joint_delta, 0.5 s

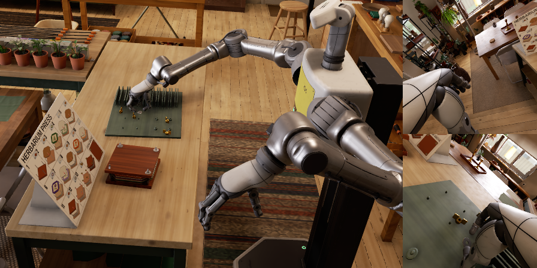R joints 49 67 -66 84 69 -35 18, 726 -444 19, 0 -1 -100, 96 28 0, 15, tips 16 29 122, 18 73 124, 7 47 80, -11 43 71. L joints 127 130 -102 99 -87 80 -172, 403 614 408, 0 0 -100, -97 -26 0, 104, tips 9 10 133, 25 -112 135, 6 -113 135, -11 -113 131. Torso joints 727. Base. Camera 507 1358 1107, -3 -83 -55, -100 0 6

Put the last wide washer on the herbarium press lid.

R495493499493495506499497t500503500i500497500m500500500r500500500 B500500500
